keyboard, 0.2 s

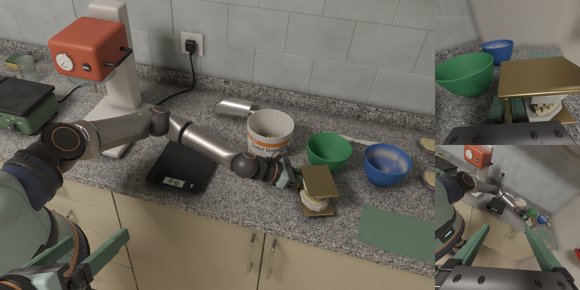R -171 456 309, 26 47 85, 93 -35 -10, 80. L 291 786 732, 95 32 7, 7 0 -100, 10. Camera 829, 0 67 75, 100 0 0

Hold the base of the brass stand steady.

L> a1 r1 w1 x10
